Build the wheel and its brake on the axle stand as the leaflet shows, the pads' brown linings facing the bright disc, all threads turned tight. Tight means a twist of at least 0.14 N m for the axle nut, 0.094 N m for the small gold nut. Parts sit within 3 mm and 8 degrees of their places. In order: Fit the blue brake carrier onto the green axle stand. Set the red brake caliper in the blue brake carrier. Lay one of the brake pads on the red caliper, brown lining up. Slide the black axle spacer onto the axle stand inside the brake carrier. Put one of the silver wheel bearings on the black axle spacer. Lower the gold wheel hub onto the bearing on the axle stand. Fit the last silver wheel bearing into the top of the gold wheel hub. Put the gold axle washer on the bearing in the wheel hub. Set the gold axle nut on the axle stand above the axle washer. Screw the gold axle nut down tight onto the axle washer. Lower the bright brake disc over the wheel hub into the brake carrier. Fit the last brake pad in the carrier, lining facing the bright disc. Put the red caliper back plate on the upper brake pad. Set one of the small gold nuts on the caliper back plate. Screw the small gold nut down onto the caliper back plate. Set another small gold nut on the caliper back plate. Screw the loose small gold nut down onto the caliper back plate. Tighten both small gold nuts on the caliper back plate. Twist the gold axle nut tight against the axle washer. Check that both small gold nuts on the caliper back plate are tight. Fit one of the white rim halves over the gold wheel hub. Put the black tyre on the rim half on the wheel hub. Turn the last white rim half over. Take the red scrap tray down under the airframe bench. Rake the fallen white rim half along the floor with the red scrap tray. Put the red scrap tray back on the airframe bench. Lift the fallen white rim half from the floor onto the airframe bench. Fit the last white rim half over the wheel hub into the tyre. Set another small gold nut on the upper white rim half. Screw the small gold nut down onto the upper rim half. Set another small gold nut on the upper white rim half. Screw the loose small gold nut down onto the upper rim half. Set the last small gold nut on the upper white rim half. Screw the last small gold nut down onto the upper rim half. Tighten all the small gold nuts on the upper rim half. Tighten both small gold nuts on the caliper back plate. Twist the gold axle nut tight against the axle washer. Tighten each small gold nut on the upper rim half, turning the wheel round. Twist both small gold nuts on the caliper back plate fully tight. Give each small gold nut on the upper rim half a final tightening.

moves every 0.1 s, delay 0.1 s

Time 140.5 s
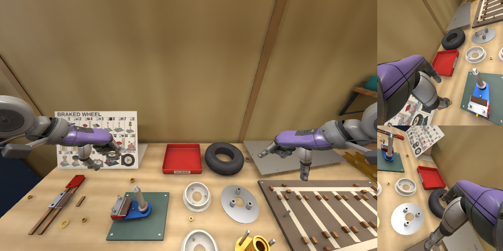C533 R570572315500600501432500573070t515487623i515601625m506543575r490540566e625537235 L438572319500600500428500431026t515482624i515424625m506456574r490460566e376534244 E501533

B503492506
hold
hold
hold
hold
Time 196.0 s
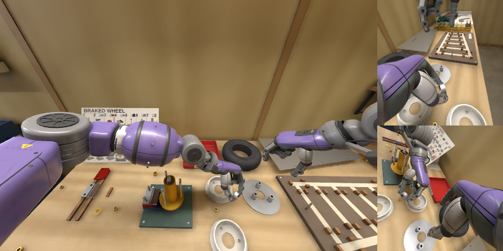C533 R570571314500600500431500572040t515509624i515584625m506544574r490540566e626537237 L540599307525586456414500449013t515472624i515432625m507456563r490458556e436537302 E501533

B487537500
B487536500
B488533500
B489530500
B490526500
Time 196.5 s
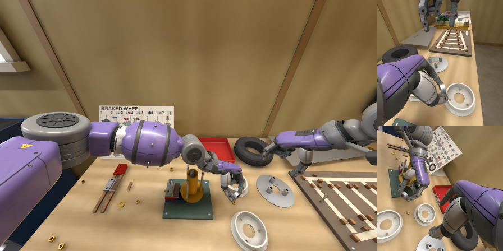C533 R570571314500600500431500572040t515509624i515584625m506544574r490540566e626537237 L540599307525586456414500449013t515472624i515432625m507456563r490458556e437537302 E501533

B492523500
B494518500
B495513500
B497508500
hold
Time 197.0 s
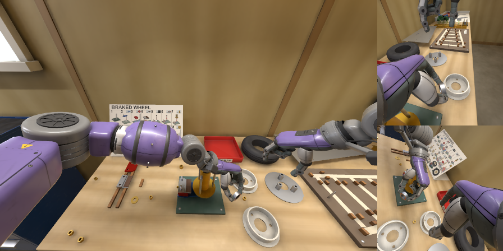C533 R570571314500600500431500572040t515509624i515584625m506544574r490540566e627537236 L540599307526586456414500449013t515472624i515432625m507456563r490458556e437537302 E501533

hold
L500500500501501500500
L494496498507504500500
L487492496513507500500
L483491496517508500500
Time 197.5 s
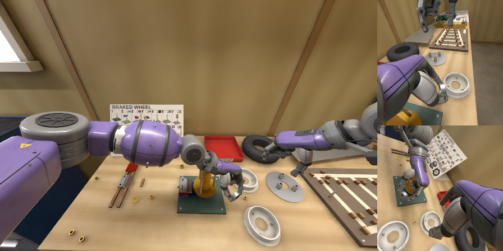C533 R570572314500600500431500572040t515509624i515584625m506544574r490540566e626537236 L539598307524588459413502452013t515472624i515432625m507456563r490458556e435535302 E501533

L483491495518509500500
L484491495518510500500
L484491496518510500500
L485492497517510500500
L485492498517509500500e486490494
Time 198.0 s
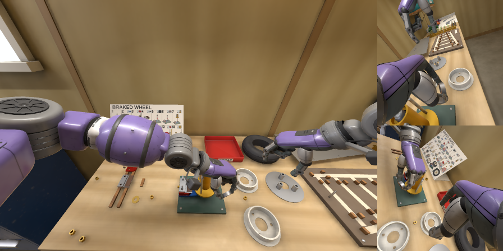C533 R570572314500600500431500572040t515509624i515584625m506544574r490540566e626537237 L530594306520597486406515469013t515472624i515432625m507456563r490458556e427527300 E501533

L486492499518509500500
L487492499518509500500
L488492500517509501500
L488492501517510501500
L489492503518510500500
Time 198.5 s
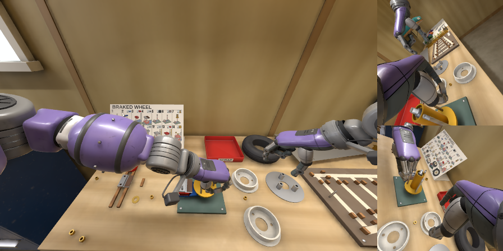C533 R570571314500600500431500572040t515509624i515584625m506544574r490540566e626537237 L523589307520597514403522491013t515472624i515432625m507456563r490458556e419524296 E501533

L491493504518510500500
L492493506517509500500
L493493508517509500500
L494493510518509500500
L496494511518509500500
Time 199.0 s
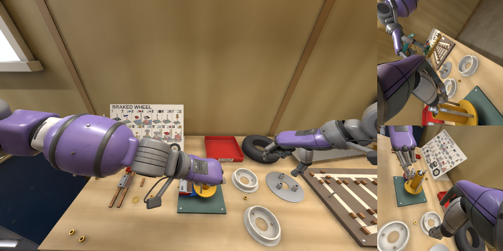C533 R570571314500600500431500572040t515509624i515584625m506544574r490540566e626537237 L519585310525588539403521515013t515472624i515432625m507456563r490458556e413523293 E501533

L498494512518510500500
L498494515518510500500
L499493516518509500500
L499494516518509500500
L499495516517509500500
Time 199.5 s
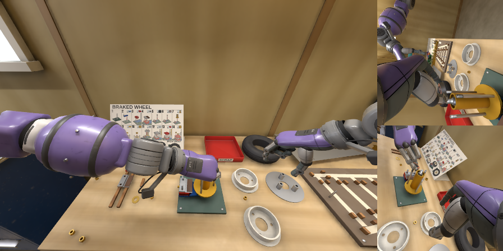C533 R570571314500600500431500572040t515509624i515584625m506544574r490540566e626537236 L518581318534571561408512537013t515472624i515432625m507456563r490458556e410523291 E501533

L499498515517509500500
L500506514515507500500
L500514510511505500500
L500511505506503500500
L499505502
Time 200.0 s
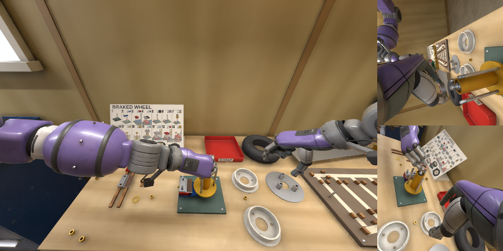C533 R570571314500600500431500572040t515509624i515584625m506544574r490540566e626537236 L518582326543553573414500551013t515472624i515432625m507456563r490458556e409528291 E501533

hold
hold
L500505498500500499500
L500511497
L500514498
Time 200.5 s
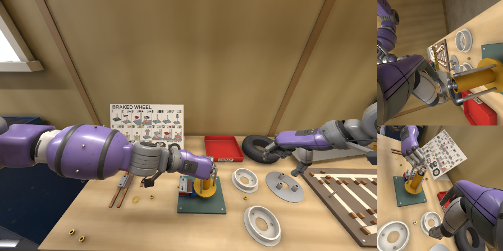C533 R570571314500600500431500572040t515509624i515584625m506544574r490540566e626537237 L518583326545551573415499552013t515472624i515432625m507456563r490458556e408531290 E501533

L500513500501500500500
L500508500
L500503500
L500500500
hold
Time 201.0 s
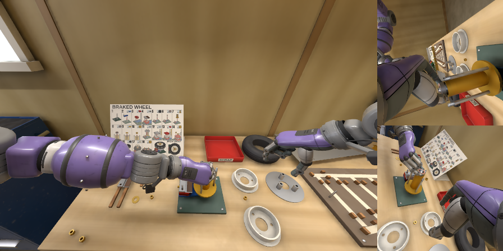C533 R570571314500600500431500572040t515509624i515584625m506544574r490540566e626537237 L518589326545550574415499552013t515472624i515432625m507456563r490458556e408536290 E501533

hold
L500501500
L500502500
L500503500
L500503500
hold
L500502500
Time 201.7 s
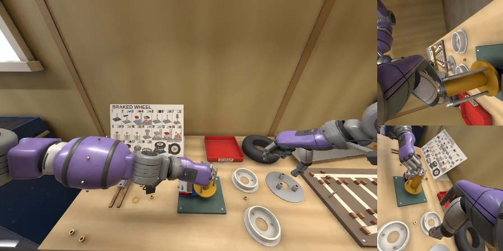C533 R570571314500600500431500572040t515509624i515584625m506544574r490540566e626537237 L518589326545550574415499552013t515472624i515432625m507456563r490458556e408537290 E501533

hold
Lt503489497m500499499r500499499
hold
hold
Lt502492498i501507499
Lt501497500i501502500
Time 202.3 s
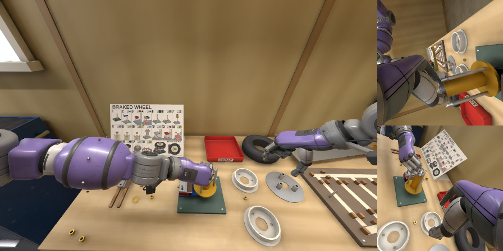C533 R570571314500600500431500572040t515509624i515584625m506544574r490540566e626537237 L518590326545550574415499552014t514472624i515432625m507455563r490457555e408538290 E501533

Lt500501500i500499500
Lt500501500
Lt500502500i500499500
Lt501502500i500498500
Lt501508500i500494500m500501502r500501502
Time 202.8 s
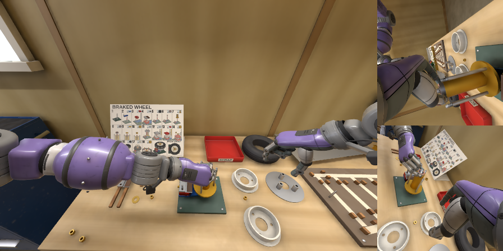C533 R570571314500600500431500572040t515509624i515584625m506544574r490540566e626537237 L518590325545550574415499552017t513474624i514430625m507455563r490457555e408538290 E501533

Lt502510500i501492500m500502506r500501505
Lt502509500i501493500m500502507r500501506
Lt501502500i501499500m500501507r500501505
Lt500499500i500502500m500500505r500501505
Lm500499504r500501504
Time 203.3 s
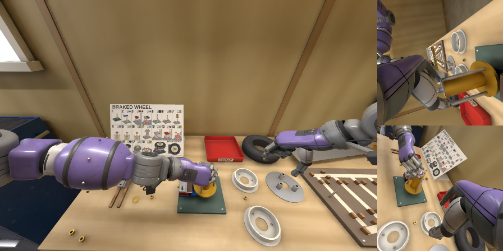C533 R570571314500600500431500572040t515509624i515584625m506544574r490540566e626537237 L518590326545551574415499552030t515484624i515422625m507457570r490458562e408538290 E501533

Lr500501503
Lt500499500
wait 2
Rt500498500i500503500
Rt500491501i500510501
Rt500484500i500516500
